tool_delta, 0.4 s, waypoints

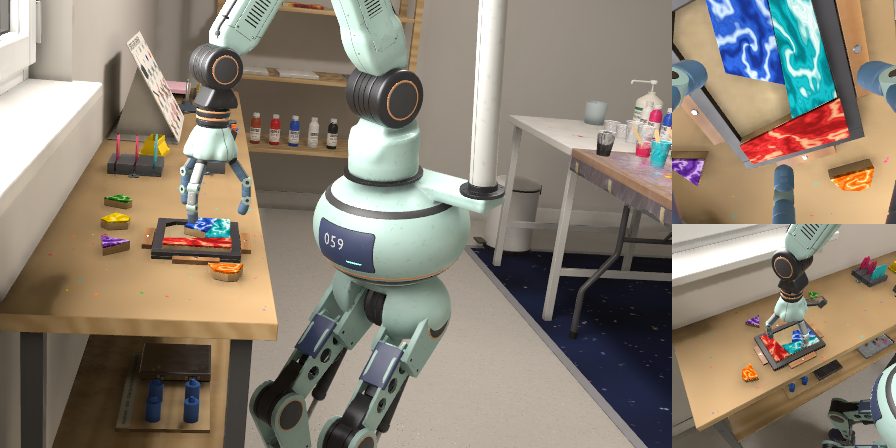R -191 426 1506, 0 100 1, 71 0 -71, 111, tips 0 -65 147, 54 31 147, -54 31 147. Base. Camera 499, 3 28 96, 100 -10 0

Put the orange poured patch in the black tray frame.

R472559503499499513473t500511500i485491500m515492500
